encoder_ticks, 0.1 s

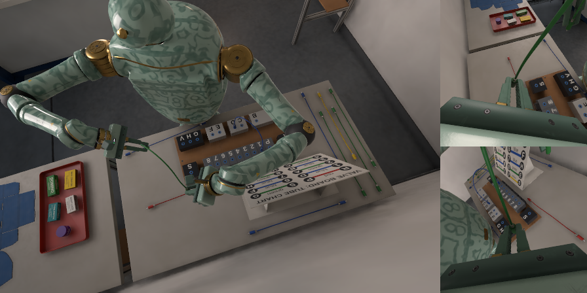R joints 102 56 -88 128 -78 63 -34, 352 -73 1109, -12 70 -71, 98 -5 -21, 12. L joints 78 50 -58 107 128 -84 160, 486 121 1107, 10 -69 -72, -98 5 -19, 12. Torso joints 342. Base. Camera 558 282 1801, -32 -11 -94, -12 99 -7
3203,2683,1042,3504,1164,2760,1656,12,2931,2613,1385,3266,3499,1096,3865,12,342,0,0,2048

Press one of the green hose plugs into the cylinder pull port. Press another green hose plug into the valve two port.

3158,2697,1062,3515,1152,2670,1599,0,2885,2669,1406,3303,3577,1143,3879,0,342,0,0,2048
